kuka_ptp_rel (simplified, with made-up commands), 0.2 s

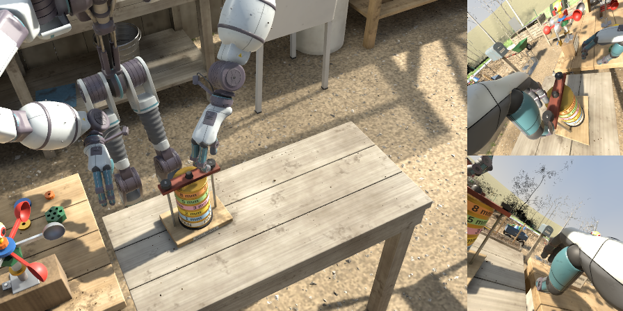R joints 99 46 -147 136 -13 -110 138, 501 -271 932, 56 -22 -80, 74 -30 61, 50, tips 21 23 153, 33 93 155, 9 93 154. L joints 133 26 -145 112 73 -9 40, 626 18 1034, 1 -1 -100, -55 84 -1, 47, tips 21 -24 153, 34 -92 154, 9 -91 155. Torso joints 547. Base. Camera 1568 -450 2088, -61 36 -71, 55 83 -5

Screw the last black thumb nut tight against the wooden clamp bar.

R: PTP_REL {A1 0.22, A2 0.19, A3 -0.10, A4 0.10, A5 -0.14, A6 0.08, A7 0.01}
R: GRIP(50.0)
L: PTP_REL {A1 -2.58, A2 3.32, A3 4.73, A4 1.41, A5 -8.08, A6 -6.67, A7 8.51}
L: GRIP(46.5)
